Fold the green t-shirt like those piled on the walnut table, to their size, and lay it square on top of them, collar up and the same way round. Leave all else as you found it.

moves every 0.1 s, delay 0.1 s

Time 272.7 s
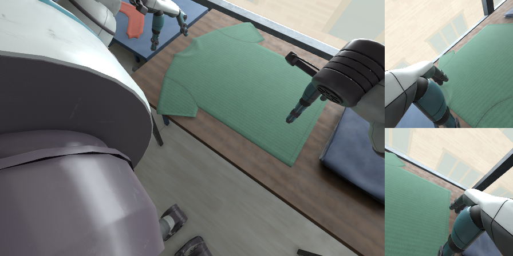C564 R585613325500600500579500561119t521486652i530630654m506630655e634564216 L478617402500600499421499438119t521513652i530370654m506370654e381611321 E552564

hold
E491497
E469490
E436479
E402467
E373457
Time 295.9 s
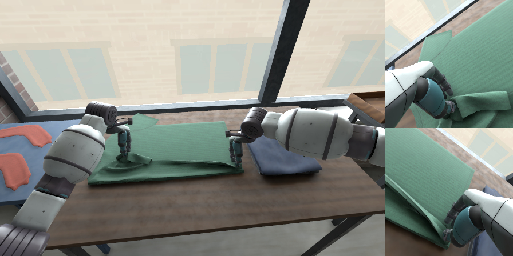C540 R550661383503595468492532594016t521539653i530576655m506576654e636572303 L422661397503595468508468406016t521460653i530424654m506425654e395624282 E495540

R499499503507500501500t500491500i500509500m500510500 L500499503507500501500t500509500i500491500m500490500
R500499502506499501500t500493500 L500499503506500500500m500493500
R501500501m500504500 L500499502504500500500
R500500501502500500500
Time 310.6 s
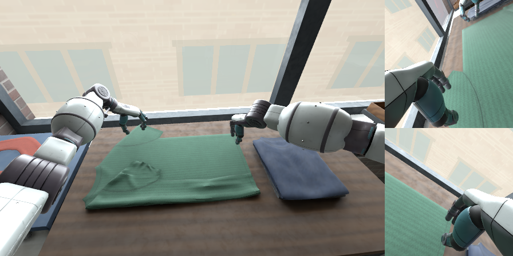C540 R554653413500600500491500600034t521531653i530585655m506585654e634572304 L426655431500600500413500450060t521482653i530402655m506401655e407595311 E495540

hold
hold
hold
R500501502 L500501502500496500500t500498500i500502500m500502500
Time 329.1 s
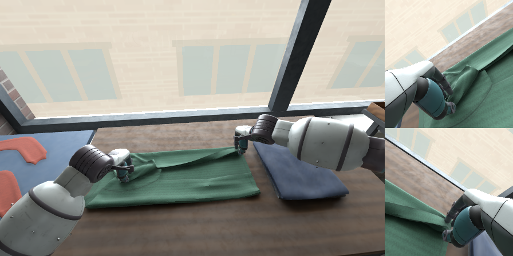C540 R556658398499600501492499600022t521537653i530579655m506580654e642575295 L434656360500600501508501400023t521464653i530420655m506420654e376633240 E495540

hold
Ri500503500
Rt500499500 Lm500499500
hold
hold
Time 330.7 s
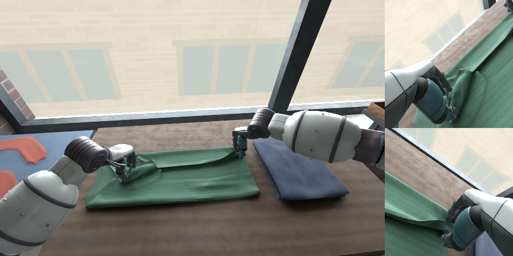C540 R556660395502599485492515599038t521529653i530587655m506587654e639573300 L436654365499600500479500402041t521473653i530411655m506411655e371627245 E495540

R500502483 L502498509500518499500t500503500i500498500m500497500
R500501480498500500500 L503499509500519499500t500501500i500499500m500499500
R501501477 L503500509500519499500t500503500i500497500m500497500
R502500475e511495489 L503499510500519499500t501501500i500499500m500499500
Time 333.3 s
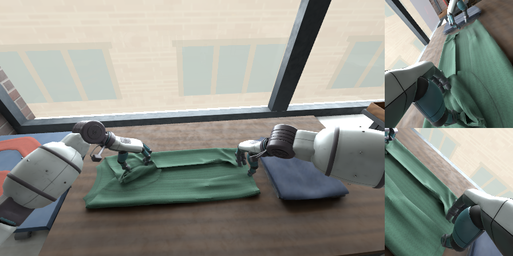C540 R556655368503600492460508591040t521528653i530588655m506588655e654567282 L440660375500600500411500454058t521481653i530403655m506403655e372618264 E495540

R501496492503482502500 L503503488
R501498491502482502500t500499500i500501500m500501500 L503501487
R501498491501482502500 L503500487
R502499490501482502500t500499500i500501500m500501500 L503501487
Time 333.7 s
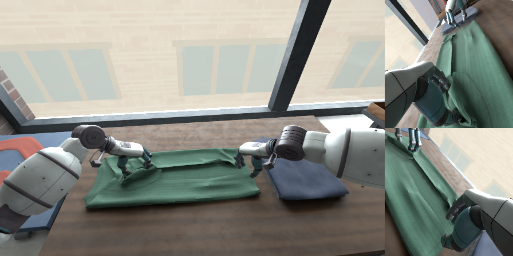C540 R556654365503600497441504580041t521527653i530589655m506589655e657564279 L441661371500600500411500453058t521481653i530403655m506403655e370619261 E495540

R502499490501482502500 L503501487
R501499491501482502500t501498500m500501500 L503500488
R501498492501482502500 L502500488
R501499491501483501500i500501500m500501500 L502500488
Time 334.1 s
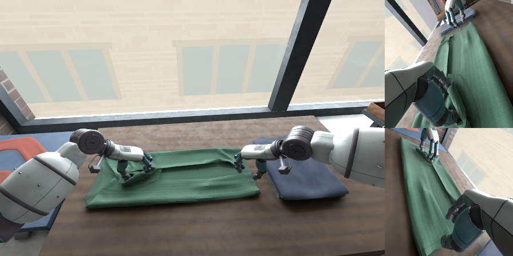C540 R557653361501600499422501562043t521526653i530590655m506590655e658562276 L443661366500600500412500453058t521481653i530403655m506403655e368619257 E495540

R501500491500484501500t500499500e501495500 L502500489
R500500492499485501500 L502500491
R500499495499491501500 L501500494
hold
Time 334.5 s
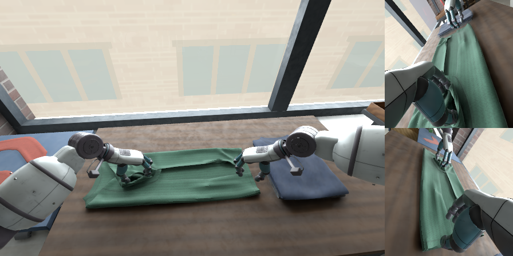C540 R557653358500600500410500543045t522525653i530591655m506591655e659560276 L443661361500600500411500453058t521481653i530403655m506403655e367619254 E495540

R500500500
R500500501500500500500
hold
R500501500 L501501499
R500501498500497500500 L502500493
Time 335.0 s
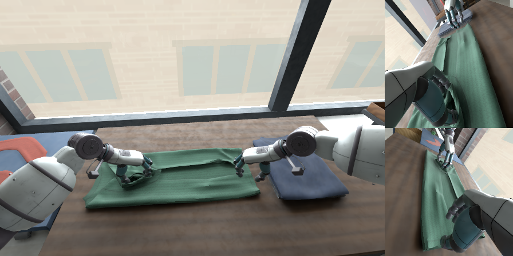C540 R557653357499600500410500543045t522525653i530591655m506591655e659561275 L443661361500600500411500453058t521481653i530403655m506403655e366619254 E495540

R500501497500494500500 L503500487
R501500496500493499500 L504500483
R501501496500492499500 L505500481
R500501496500491500500 L505499479
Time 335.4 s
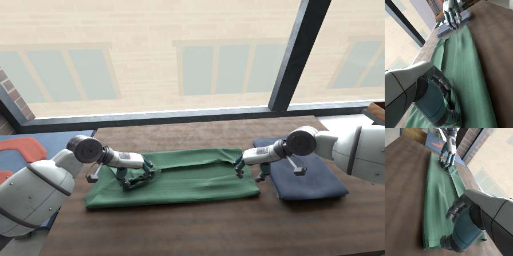C540 R557653356500600500407500537045t522525653i530591655m506591655e659561276 L444661357500600500412500453058t521481653i530403655m506403655e365619251 E495540

R500502495500490500500 L505499479
R501502495500489500500 L505498479
R501502495500489500500 L505498479
R501501495500489500500 L505495480
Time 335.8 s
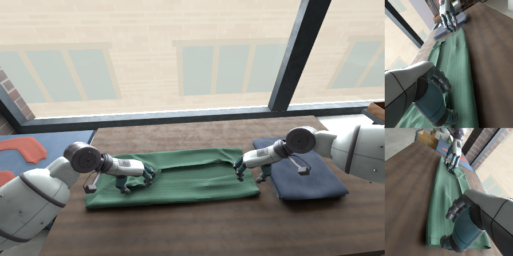C540 R557654354500600500403500523045t522525653i530591655m506591655e658562276 L447660348500600500412500453058t521481653i530403655m506403655e362619245 E495540

R501502494499489500500 L506494481500501500500
R501502494499490499500 L505491485500503500500
R500502495500490499500 L505490489499503500500
R500501496500490500500 L506489494499503500500
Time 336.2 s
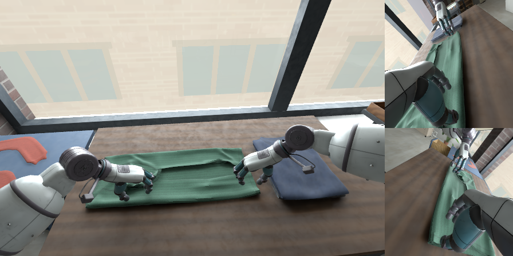C540 R558655352500600500400500508045t522525653i530591655m506591655e657563277 L449658340500600501411500455058t521481653i530403655m506403655e359617241 E495540

R500501496500491500500e498499504 L507490497499504500500
R501501496500492500500e498499504 L507489499500504500500
R501501497500494500500e498499504 L507489500500504500500
R501501498499496500500
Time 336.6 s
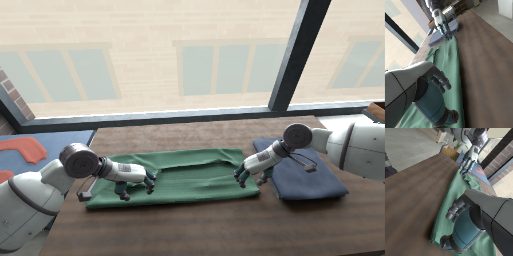C540 R558655350500600501400500495045t522525653i530591655m506591655e657563279 L451653339500600500409500459058t521481653i530403655m506403655e359616243 E495540

R500500499 L502498500
hold
hold
L495500506
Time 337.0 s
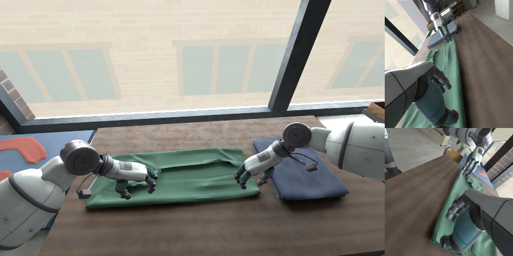C540 R558655350500600500400500491045t522525653i530591655m506591655e656563279 L452651338500600500408500461058t521481653i530403655m506403655e360616244 E495540

L491500512
L488500516
L488501517
L488501518
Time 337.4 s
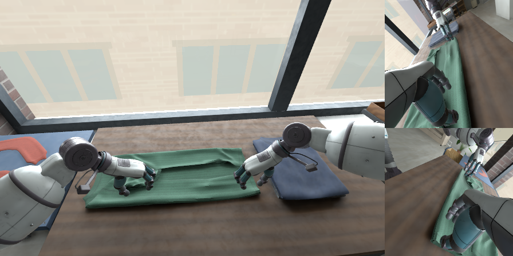C540 R558655350500600500400500491045t522525653i530591655m506591655e656563279 L449651342500600500408500461058t521481653i530403655m506403655e360616246 E495540

L488502520
L489502520
L491503521
L492505523
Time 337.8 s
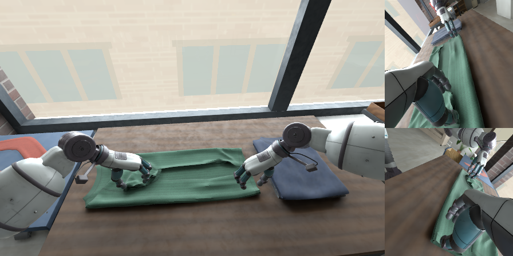C540 R558655350500600500400500491045t522525653i530591655m506591655e656563279 L445652350500600500408500461058t521481653i530403655m506403655e361615250 E495540

L492509523
L494512518
L496512512
L498514504
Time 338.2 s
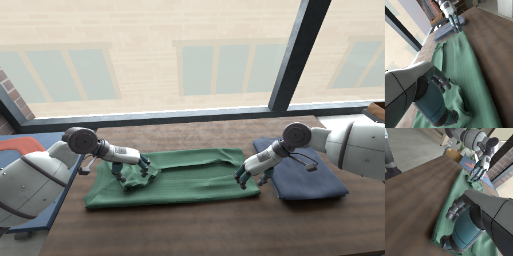C540 R558655350500600500400500491045t522525653i530591655m506591655e656563279 L441656359500600499408500461058t521481653i530403655m506403655e365617255 E495540

L500514496
R500500500 L501510489
L501504485
L502501483
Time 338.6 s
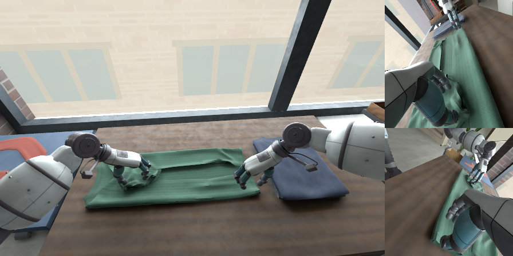C540 R558655350500600500400500491045t522525653i530591655m506591655e656563279 L441661358500600500408500461058t521481653i530403655m506403655e365618253 E495540

L503501482500500499500
L502500482
L502500481
L502499482
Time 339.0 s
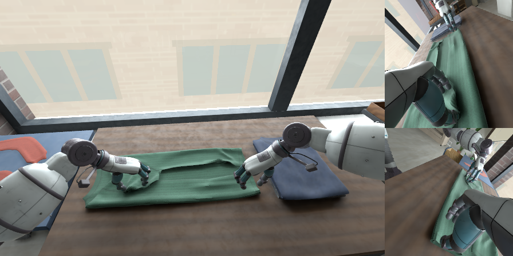C540 R558655350500600500400500491045t522525653i530591655m506591655e656563279 L442661351500600500408500461058t521481653i530403655m506403655e362617247 E495540

L503499482
L503496483
L502493484
L503490490
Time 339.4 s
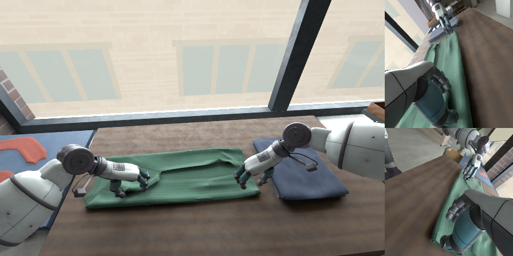C540 R558655350500600500400500491045t522525653i530591655m506591655e656563279 L443660344500600500408500461058t521481653i530403655m506403655e359616242 E495540

L504488496500501500500
L505486499
L506486500500501500500
L504491500
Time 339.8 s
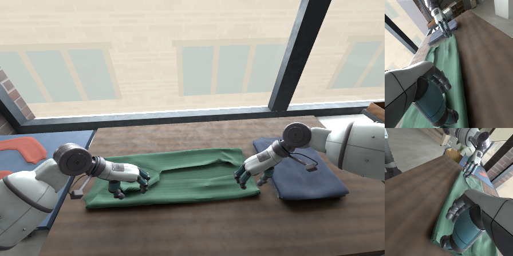C540 R558655350500600500400500491045t522525653i530591655m506591655e656563280 L445655341500600500408500462058t521481653i530403655m506403655e358615241 E495540

L502497500499501500500
hold
hold
L497500501500502500500t500501500i500499500m500499500
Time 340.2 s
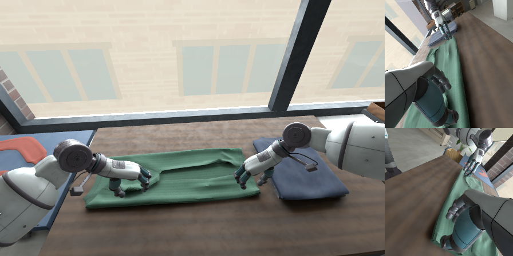C540 R558655350500600500400500491045t522525653i530591655m506591655e656563280 L446653341500600500407500463058t521481653i530403655m506403655e358615243 E495540

L495500501500503500500
L494500501500505500500t500505500i500496500m500495500
L494500500500506500500t500501500i500499500m500499500
L492501500500506500500t500504500i500496500m500496500
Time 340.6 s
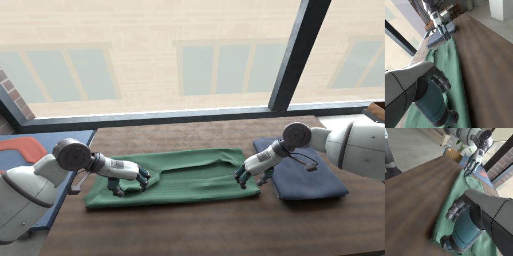C540 R558655350500600500400500491045t522525653i530591655m506591655e656563279 L444653341500600500406500467061t521482653i530401655m506401655e357614243 E495540

L491502500500506500500t500501500i500499500m500499500
L491502501500506500500t500505500i500496500m500496500
L492502501500506500500t500501500i500499500m500499500
L492503500500506500500t500504500i500496500m500496500
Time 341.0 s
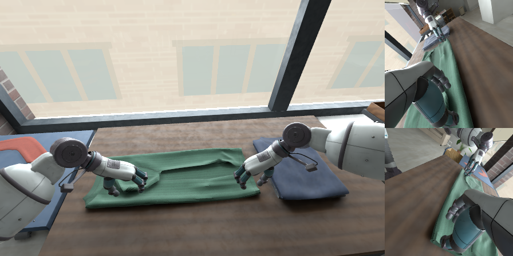C540 R558655350500600500400500491045t522525653i530591655m506591655e656563279 L441653341500600500403500475067t521485653i530398655m505398655e357613244 E495540

L493504500500507500500t500501500i500499500m500499500
L493505500500506500500t500505500i500496500m500496500
L493506501500506500500t501501500i500499500m500499500
L493508500500505501500t501504500i500496500m500496500
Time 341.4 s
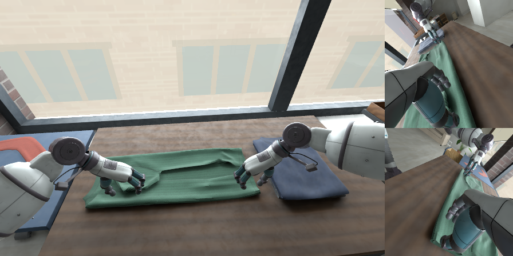C540 R558655350500600500400500491045t522525653i530591655m506591655e656563279 L438655341501600501401501484073t521488653i530395655m505395655e356612244 E495540

L494509500500505500500t500501500i500499500m500499500
L496511500499503500500t500505500i500495500m500495500
L498511500499502500500t500502500i500499500m500499500
L499510500t500505500i500496500m500496500
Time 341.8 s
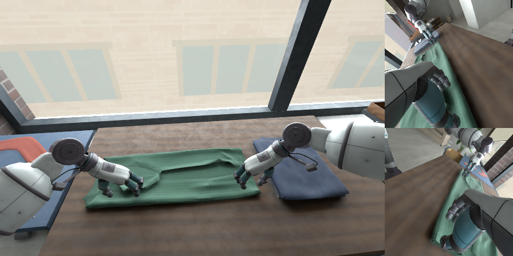C540 R558655350500600500400500491045t522525653i530591655m506591655e656563279 L435659341501600500400501491081t521492653i530391655m505391655e357613245 E495540

L499509499t500506500i500494500m500494500
L500506499t500510500i500490500m500490500
Lt500509500i500491500m500491500
hold
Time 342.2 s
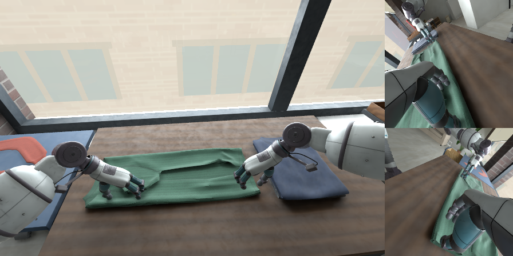C540 R558655350500600500400500491045t522525653i530591655m506591655e656563279 L435662341501600500400501492093t521499653i530385655m505385655e357613244 E495540

Lt500502500
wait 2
L500500499
L500500497
L500500495
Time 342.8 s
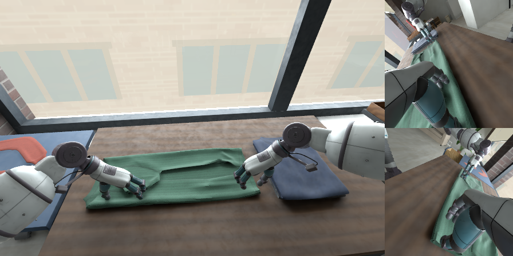C540 R558655350500600500400500491045t522525653i530591655m506591655e656563279 L435662341501600500400500492104t521504653i530380655m505380655e357613244 E495540

L500500493
L501501493
L501500492
L501500493
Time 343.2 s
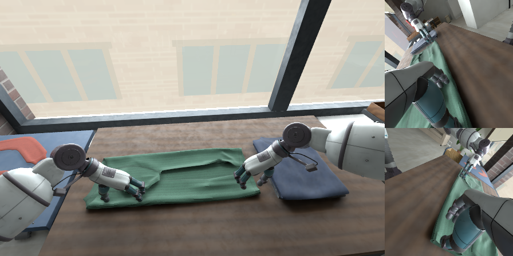C540 R558655350500600500400500491045t522525653i530591655m506591655e656563279 L435662339500600500400500492104t521504653i530380655m505380655e356613242 E495540

L500500493
L500501494
L500500496
L501500498
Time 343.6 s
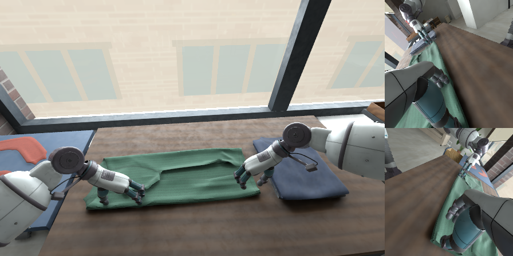C540 R558655350500600500400500491045t522525653i530591655m506591655e656563279 L435662336500600500400500492104t521504653i530380655m505380655e355612240 E495540

hold
hold
hold
L500492500
L500485501501500501500
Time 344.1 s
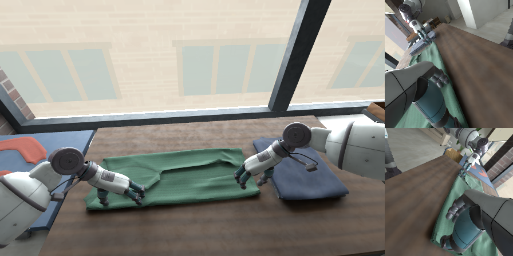C540 R558655350500600500400500491045t522525653i530591655m506591655e656563279 L436662335501600500400500492104t521504653i530380655m505380655e355612240 E495540

L499482504
L499485506
L499486513
L498488521
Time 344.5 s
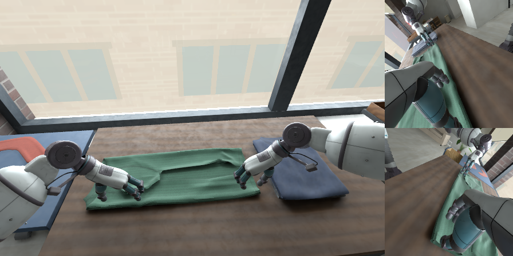C540 R558655350500600500400500491045t522525653i530591655m506591655e656563280 L435656337500600501400500492104t521504653i530380655m505380655e354610242 E495540

L496491530
L495493536
L496495539
L496496539
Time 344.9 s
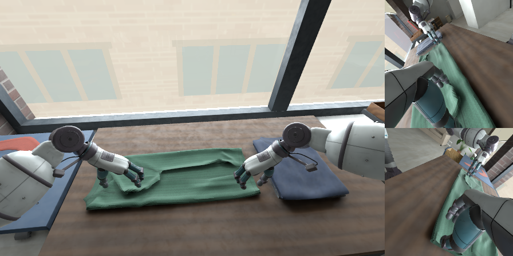C540 R558655350500600500400500491045t522525653i530591655m506591655e656563279 L434652350500600500400500492104t521504653i530380655m505380655e358611251 E495540

L495499540
L495502540
L495505539e517496530
L496507537
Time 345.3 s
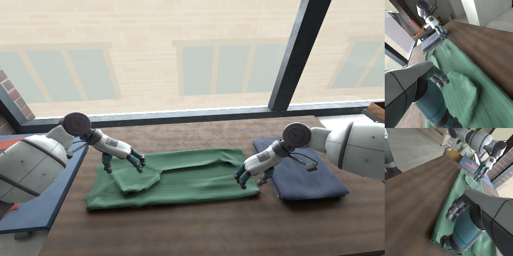C540 R558655350500600500400500491045t522525653i530591655m506591655e656563280 L432653368500600500400500492104t521504653i530380655m505380655e367611267 E495540

L496507532
L497510525
L498511518
L499514512
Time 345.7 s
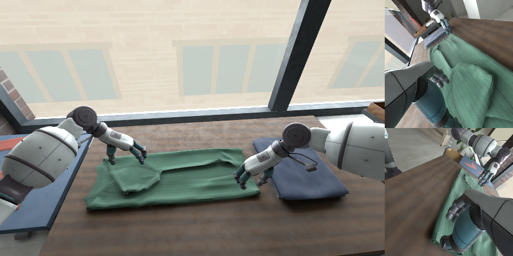C540 R558656350500600500400500491045t522525653i530591655m506591655e656563280 L430656379500600500400500492104t521504653i530380655m505380655e372611274 E495540

L499516507
L499517504
L499512501
L500505500500500500500
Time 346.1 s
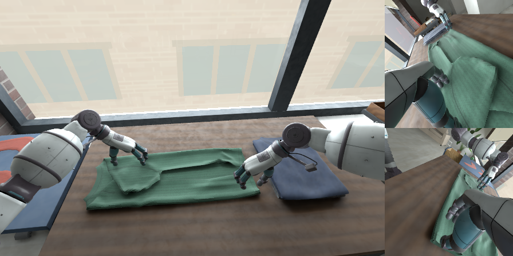C540 R558656350500600500400500491045t522525653i530591655m506591655e656563280 L430662381500600500400500492104t521504653i530380655m505380655e375612276 E495540

L500500500
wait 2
L500500502i499500499
L500500504
L500500506
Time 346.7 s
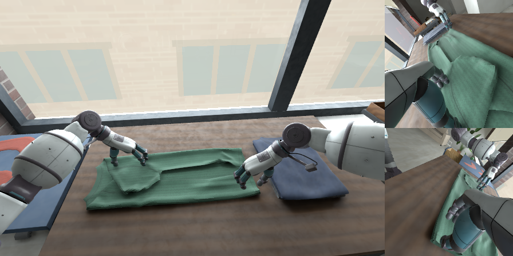C540 R558656350500600500400500491045t522525653i530591655m506591655e656563280 L430663382500600500400500492104t521504653i530380655m505380655e376612277 E495540

L500500507
L500500508
L499501508i500500501
L499501509
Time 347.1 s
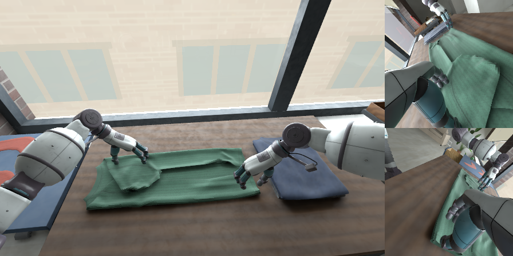C540 R558656350500600500400500491045t522525653i530591655m506591655e656563280 L430663385500600500400500492104t521504653i529380654m505380655e378612280 E495540

L499500509
L499500509
L500500507m501500500
L500500506
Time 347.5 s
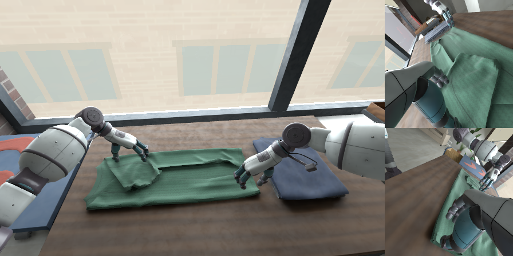C540 R558655350500600500400500491045t522525653i530591655m506591655e656563280 L430663388500600500400500492104t521504653i529379655m505380655e380611282 E495540

L500500505
hold
hold
Lm499500499
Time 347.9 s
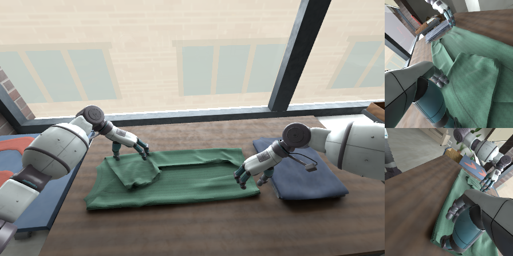C540 R558656350500600500400500491045t522525653i530591655m506591655e656563280 L430663390500600500400500492104t521504653i529379655m506380655e381610284 E495540

hold
L500499500t500499500m499501500
L501493500t500498500
L503487501t500491502i500504501m500504501
L505482501t501482501i500511501m500507500
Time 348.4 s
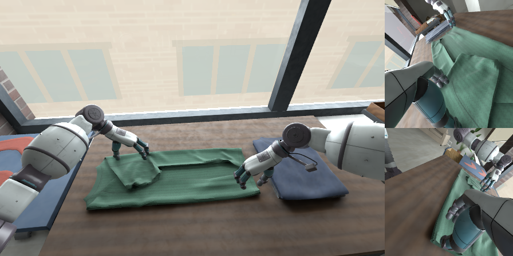C540 R558656350500600500400500491045t522525653i530591655m506591655e656563280 L430661390500600500400500492102t521503653i529380655m505381654e381610284 E495540

L509483501t501480501i500512501m500507500
L514485501t500507499i501495499m500500499
L520488501t499511499i501494499m501500500
L529490502t499510498i500497498m500499500
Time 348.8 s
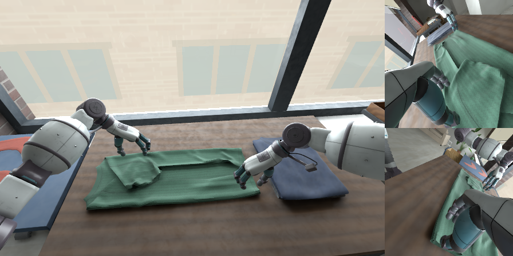C540 R558656350500600500400500491045t522525653i530591655m506591655e656563280 L435654390500600500400500492086t522492655i530385656m506386654e381609285 E495540

L537491503i500502499m500503500
L546492503t500498499i500503499e516501513
L549493504t500496500i500505500m500504500
L552496504500500499500t500493500m500502500
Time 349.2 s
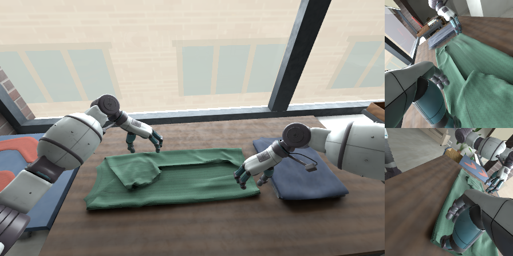C540 R558655350500600500400500491045t522525653i530591655m506591655e656563280 L450651391499600500400499492089t521497653i530386654m506388654e386609289 E495540

L552498503t500486501i500509501m500504500
L552500503t500498500i500503500
L552499504t500496500i500504500
L554500504500500500500t500492500i500507500m500505500
